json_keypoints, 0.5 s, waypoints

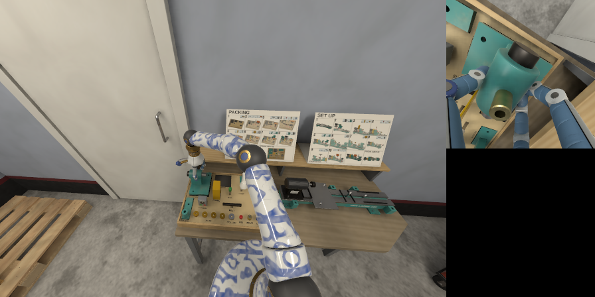R 563 339 138, 2 0 -100, 100 1 2, 28, tips 0 -52 146, 4 5 146, -6 5 146. Base. Head 4 42. Camera 25 158 812, 74 5 -67, 7 -100 0
{"arm": {"points": [560.2, 339.4, 257.9, 538.3, 339.2, 137.5, 586.8, 339.4, 138.4], "thumb": [0.0, -52.3, 146.2], "index": [4.0, 5.3, 146.4], "middle": [-5.6, 5.3, 146.1]}, "base": [0.0, 0.0, 0.000], "head": [0.068, 0.733]}

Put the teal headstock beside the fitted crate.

{"arm": {"points": [560.9, 336.4, 257.9, 532.5, 337.1, 137.5, 592.9, 337.5, 138.4], "thumb": [0.0, -15.9, 137.3], "index": [-30.6, -17.6, 109.4], "middle": [28.9, -16.5, 110.0]}, "base": [0.0, 0.5, 0.000]}
